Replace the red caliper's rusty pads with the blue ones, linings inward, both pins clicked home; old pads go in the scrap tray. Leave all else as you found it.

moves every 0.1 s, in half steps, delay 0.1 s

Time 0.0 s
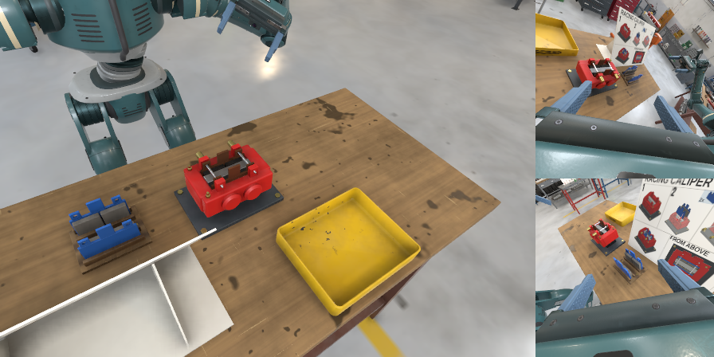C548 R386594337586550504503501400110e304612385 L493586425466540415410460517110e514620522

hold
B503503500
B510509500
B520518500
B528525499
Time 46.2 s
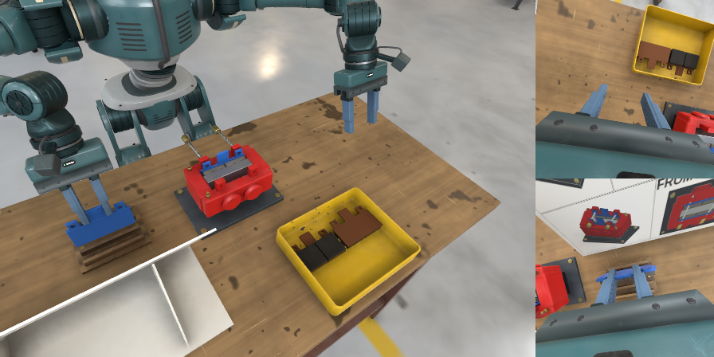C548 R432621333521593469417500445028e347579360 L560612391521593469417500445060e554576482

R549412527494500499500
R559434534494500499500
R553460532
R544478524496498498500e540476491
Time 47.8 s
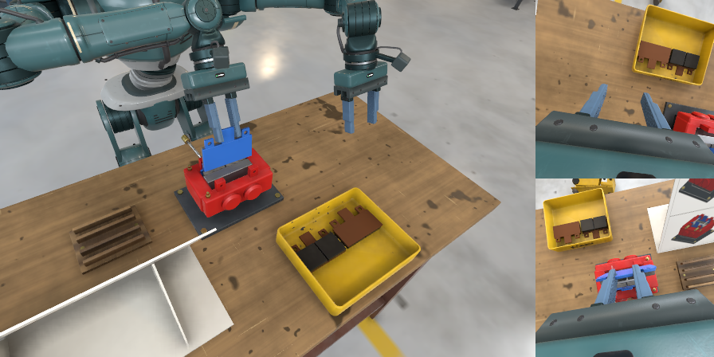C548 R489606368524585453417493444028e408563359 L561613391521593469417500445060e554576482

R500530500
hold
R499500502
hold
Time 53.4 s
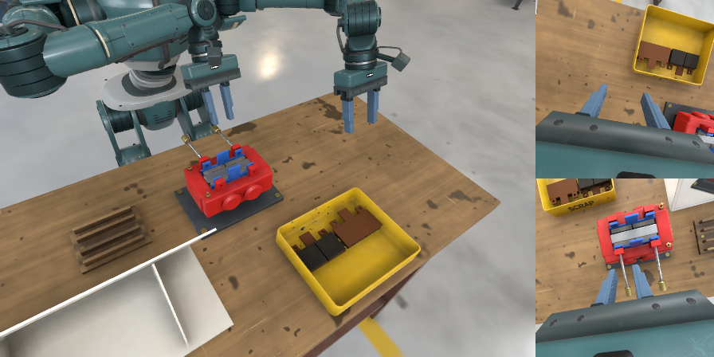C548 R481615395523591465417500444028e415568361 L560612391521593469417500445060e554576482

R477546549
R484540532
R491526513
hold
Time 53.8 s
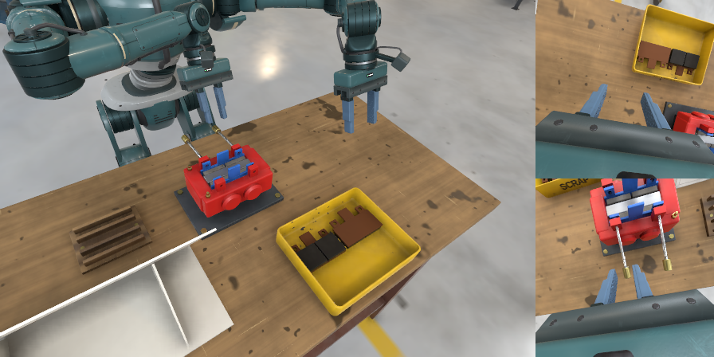C548 R477623404524590464417500445028e420569363 L560612391521593469417500445060e554576482

hold
R500500500
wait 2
R498516499500498500497
R498530499
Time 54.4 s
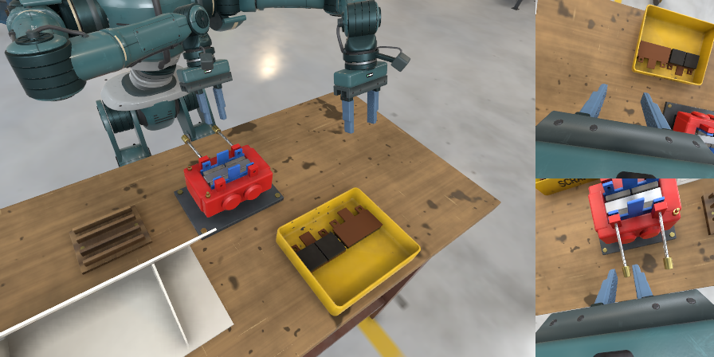C548 R477624404523590464417500444028e420570364 L560612391521593469417500445060e554576482

R498536499
R500532500
R500522500
hold
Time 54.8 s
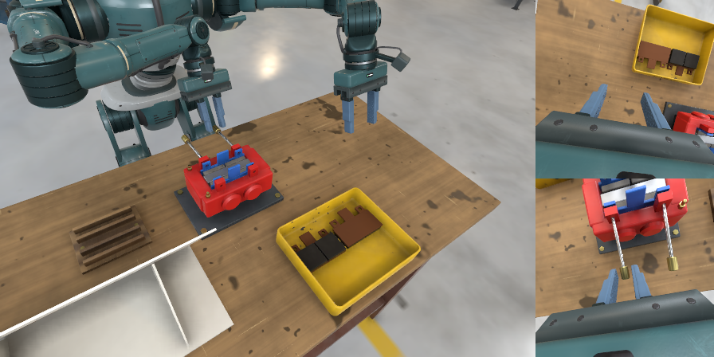C548 R477630404524590464417500444025e420574363 L560612391521593469417500445060e554576482

hold
R500500500501500498475
hold
R500500500500500500500
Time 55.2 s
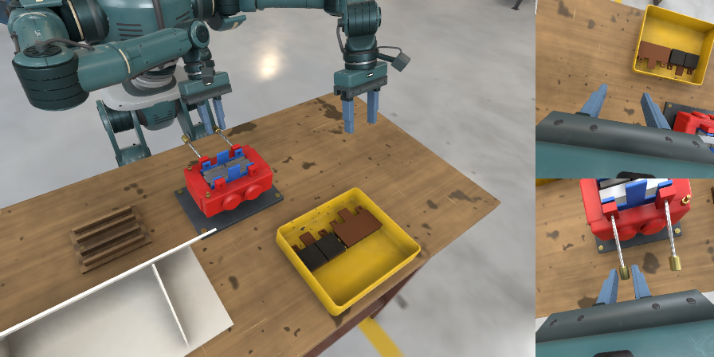C548 R477632404524590465417500444020e420574363 L560612391521593469417500445060e554576482

hold
hold
hold
R501496498504500502500
R501492498507500504500
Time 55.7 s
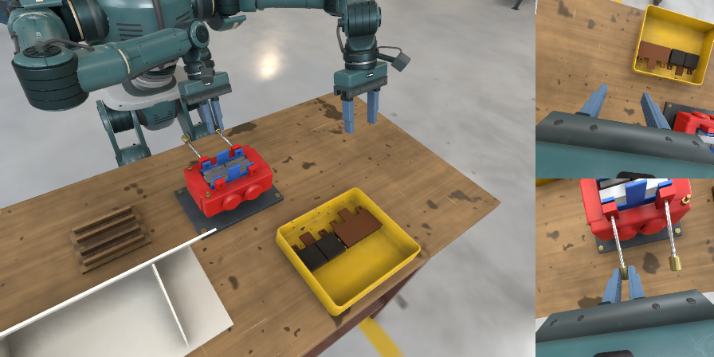C548 R477632404524590465417500444013e420574363 L560612391521593469417500445060e554576482

R504490497510500507500
R505490496510502507500
R511494483
R520496470504500502500
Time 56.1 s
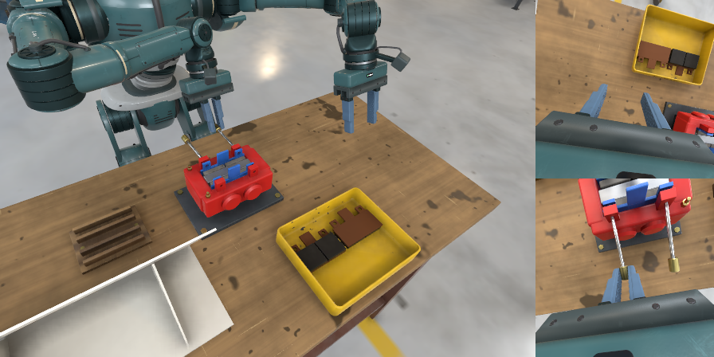C548 R477630404520593470417500444013e419574362 L560612391521593469417500445060e554576482

R525498459
R528500458
R531502453
R533504447
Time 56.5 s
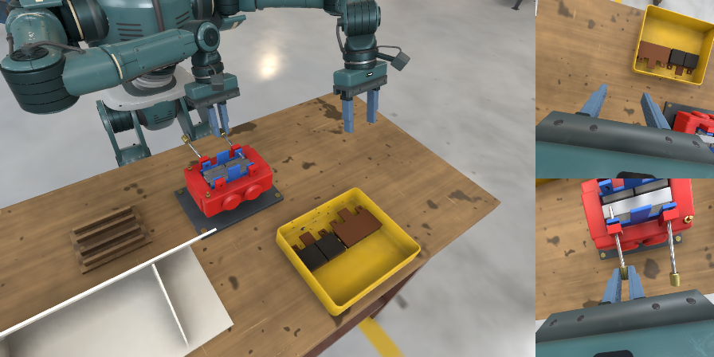C548 R481629398519594472417500444013e417575361 L560612392521593469417500445060e554576482

R535504444
R532504451
R523504464
hold
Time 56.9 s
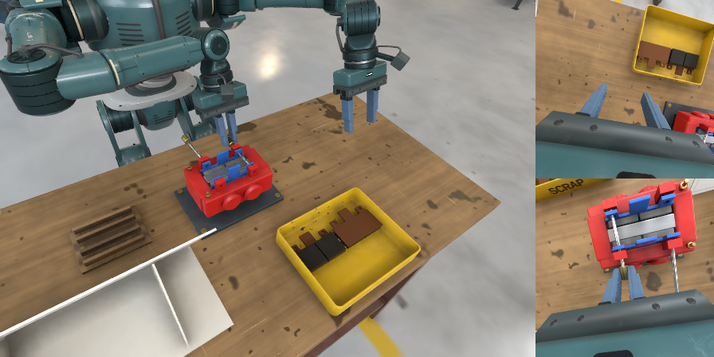C548 R487629390518595473417500444013e416576361 L560612392521593469417500445060e554576482

hold
hold
R503504495
R500504500
R499504502
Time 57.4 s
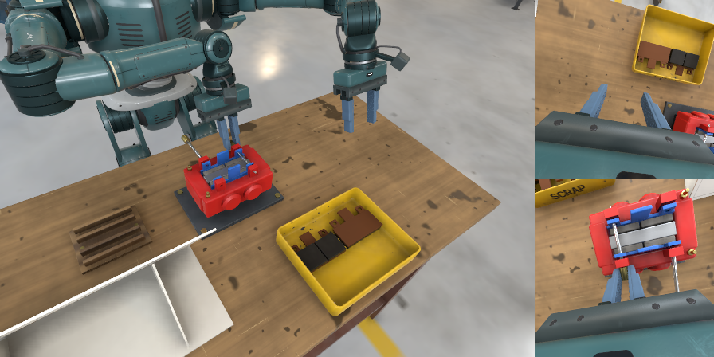C548 R488629388519594473417500444013e416576360 L560612392521593469417500445060e554576482

R499504502498500499512
hold
hold
hold
